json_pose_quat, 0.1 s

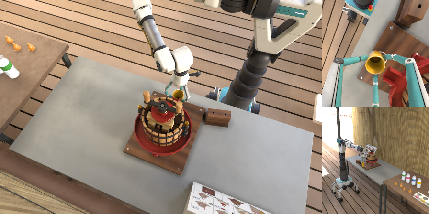R 281 -339 84, 0 0 -100, 100 -6 0, 53, tips 0 -32 199, 29 16 199, -29 18 199. Base. Camera 886 -205 1091, -45 -17 -88, -32 95 -2
{"arm": {"position": [0.281, -0.339, 0.084], "rotation": [0.001, -0.728, -0.685, 0.001], "gripper": 0.053, "thumb": [0.000, -0.032, 0.199], "index": [0.029, 0.016, 0.199], "middle": [-0.029, 0.018, 0.199]}, "base": [0.000, 0.000, 0.000]}

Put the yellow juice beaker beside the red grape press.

{"arm": {"position": [0.299, -0.340, 0.080], "rotation": [-0.003, -0.728, -0.685, 0.000], "gripper": 0.038, "thumb": [0.000, -0.024, 0.198], "index": [0.018, 0.011, 0.197], "middle": [-0.017, 0.011, 0.197]}}
